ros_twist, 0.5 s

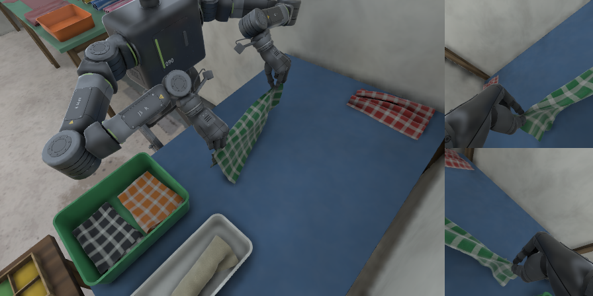R 409 -155 157, 0 0 -100, 100 4 0, 0, tips 14 35 125, 17 48 124, 7 45 64, -10 42 57, -22 41 52. L 392 166 157, 0 0 -100, -100 -4 0, 0, tips 14 -36 125, 17 -51 125, 7 -45 64, -10 -42 57, -22 -41 52. Base. Camera 778 -454 740, -48 39 -79, 74 66 -12

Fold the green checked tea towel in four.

right_twist: {linear: {x: -0.034, y: -0.021, z: 0.049}, angular: {x: -0.02, y: 0.01, z: -0.07}}
right_gripper: {position: 0.000}
right_thumb: {thumb_x: 0.000, thumb_y: 0.000, thumb_z: 0.000}
right_index: {index_x: 0.000, index_y: 0.000, index_z: 0.000}
right_middle: {middle_x: 0.000, middle_y: 0.000, middle_z: 0.000}
right_ring: {ring_x: 0.000, ring_y: 0.000, ring_z: 0.000}
right_little: {little_x: 0.000, little_y: 0.000, little_z: 0.000}
left_twist: {linear: {x: -0.005, y: -0.020, z: 0.049}, angular: {x: 0.00, y: 0.00, z: -0.06}}
left_gripper: {position: 0.000}
left_thumb: {thumb_x: 0.000, thumb_y: 0.000, thumb_z: 0.000}
left_index: {index_x: 0.000, index_y: 0.000, index_z: 0.000}
left_middle: {middle_x: 0.000, middle_y: 0.000, middle_z: 0.000}
left_ring: {ring_x: 0.000, ring_y: 0.000, ring_z: 0.000}
left_little: {little_x: 0.000, little_y: 0.000, little_z: 0.000}
cmd_vel: {linear: {x: 0.000, y: 0.000}, angular: {z: 0.000}}
